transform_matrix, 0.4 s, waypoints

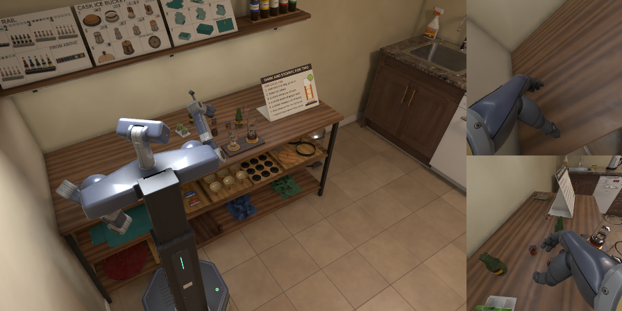R 602 -494 183, 60 1 -80, -1 -100 -2, 56, tips 15 11 124, 24 82 125, 6 82 125, -10 40 66, -21 39 60. L 379 311 63, 0 -4 -100, -100 4 -1, 96, tips 15 12 123, 21 -106 124, 4 -106 125, -13 -107 122, -28 -104 102. Base. Camera -966 129 1328, 66 -34 -67, -48 -88 -3
right matrix: 0.800 -0.008 0.600 0.602 -0.020 -1.000 0.014 -0.494 0.599 -0.024 -0.800 0.183; gripper: 0.056; thumb: 0.015 0.011 0.124; index: 0.024 0.082 0.125; middle: 0.006 0.082 0.125; ring: -0.010 0.040 0.066; little: -0.021 0.039 0.060
left matrix: -0.039 -0.999 0.005 0.379 -0.998 0.039 -0.041 0.311 0.041 -0.006 -0.999 0.063; gripper: 0.096; thumb: 0.015 0.012 0.123; index: 0.021 -0.106 0.124; middle: 0.004 -0.106 0.125; ring: -0.013 -0.107 0.122; little: -0.028 -0.104 0.102
base: 0.000 0.000 0.000

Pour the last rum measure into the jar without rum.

right matrix: 0.854 -0.006 0.521 0.551 -0.006 -1.000 -0.001 -0.533 0.521 -0.003 -0.854 0.119; index: 0.024 0.083 0.125; middle: 0.006 0.083 0.125
left matrix: -0.039 -0.999 0.005 0.379 -0.998 0.039 -0.040 0.311 0.040 -0.007 -0.999 0.063
